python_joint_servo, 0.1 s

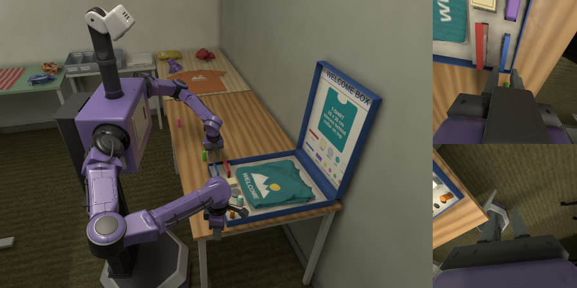R joints 54 76 115 117 46 102 13, 430 -335 202, 0 0 -100, -10 -99 0, 30. L joints 48 54 106 115 30 100 132, 412 193 108, 0 0 -100, -97 -24 0, 27. Torso joints 816. Base. Camera 428 -966 1056, 0 80 -59, 100 0 0
right.servo_j([0.944, 1.334, 2.013, 2.041, 0.808, 1.789, 0.230])
right.gripper.move(0.030)
left.servo_j([0.843, 0.946, 1.853, 2.010, 0.521, 1.748, 2.308])
left.gripper.move(0.027)
torso.move(0.816)
base.move(0.000, 0.000, 0.000)

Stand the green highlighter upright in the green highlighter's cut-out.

left.servo_j([0.806, 1.089, 1.876, 2.089, 0.577, 1.690, 2.284])
left.gripper.move(0.030)
